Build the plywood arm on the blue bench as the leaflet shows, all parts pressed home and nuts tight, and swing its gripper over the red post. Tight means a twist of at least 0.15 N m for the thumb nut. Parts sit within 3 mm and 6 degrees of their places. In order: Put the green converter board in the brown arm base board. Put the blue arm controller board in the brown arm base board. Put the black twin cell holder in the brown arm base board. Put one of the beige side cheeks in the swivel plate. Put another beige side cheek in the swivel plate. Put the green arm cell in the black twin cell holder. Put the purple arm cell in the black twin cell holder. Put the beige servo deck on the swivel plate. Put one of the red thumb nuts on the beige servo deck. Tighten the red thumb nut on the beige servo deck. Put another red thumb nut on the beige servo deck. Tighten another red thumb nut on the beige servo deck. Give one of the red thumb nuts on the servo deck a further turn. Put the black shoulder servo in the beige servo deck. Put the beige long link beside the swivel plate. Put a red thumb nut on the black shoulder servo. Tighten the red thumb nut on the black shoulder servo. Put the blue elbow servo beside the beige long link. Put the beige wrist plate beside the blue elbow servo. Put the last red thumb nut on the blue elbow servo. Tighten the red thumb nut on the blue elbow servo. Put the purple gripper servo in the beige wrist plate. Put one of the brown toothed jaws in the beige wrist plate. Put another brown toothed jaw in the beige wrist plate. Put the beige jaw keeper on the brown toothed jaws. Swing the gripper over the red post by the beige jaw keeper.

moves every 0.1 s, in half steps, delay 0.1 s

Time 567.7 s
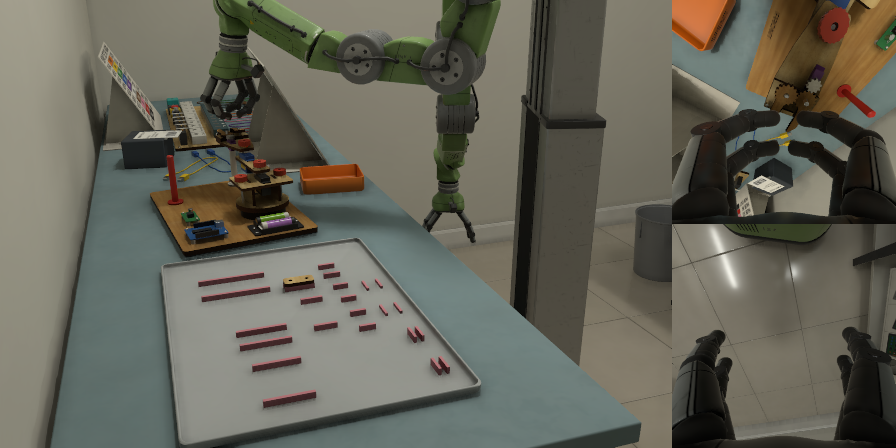C521 R580698730500600500400500495126t518426647i518574647m482574647r482426647e573590668 L441579626485598510434497425014t519518630i518488629m482487630r482513630e515544590

L506498487506484505500t500498499i500502499m500502499r500497499
L506500487505484504500t500498500i500499500m500499500r500501500
L505500489505486502500r500501500
Lm500499501
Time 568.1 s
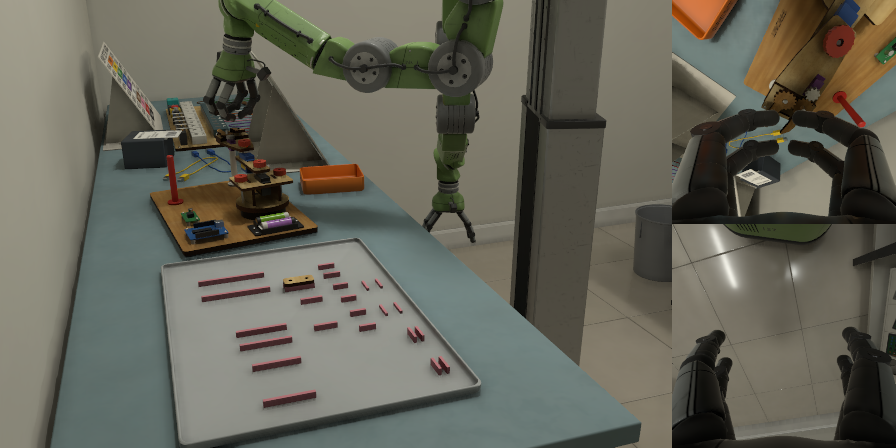C521 R580698730500600500400500495126t518426647i518574647m482574647r482426647e573590668 L441579624481597512443499418012t519515630i518487630m482487630r482513630e518547587

L502500496502498501500
hold
hold
hold
L501506498
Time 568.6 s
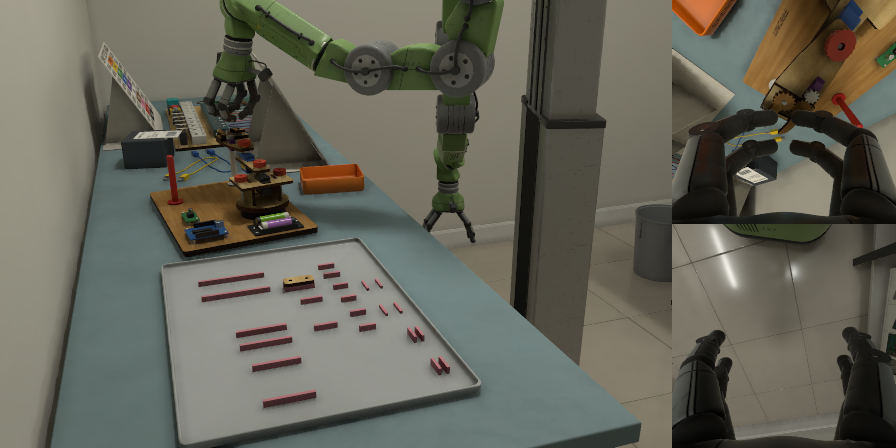C521 R580698730500600500400500495126t518426647i518574647m482574647r482426647e573590668 L441579623480597513445500417012t519514631i518486630m482486631r482514630e519549587

L500516500
L500520500
L503518499
L503514497
